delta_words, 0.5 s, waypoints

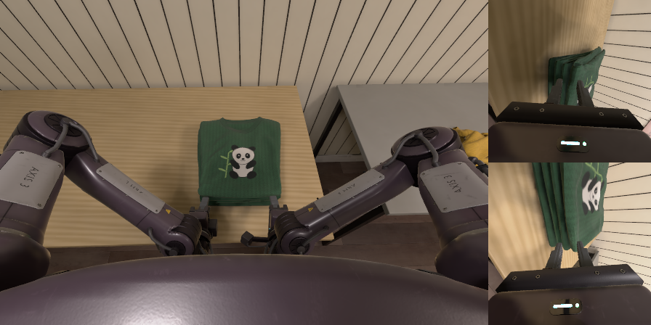R 90 608 224, -2 54 84, -1 -84 54, 28. L -118 609 221, -1 53 85, -1 -85 53, 28. Base. Head 0 58. Camera 706, 0 85 53, 100 0 0

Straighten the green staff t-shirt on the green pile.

R up 1 near 10 tipaway 0 L right 1 up 1 near 9 tipnear 1 B500500500 E499500
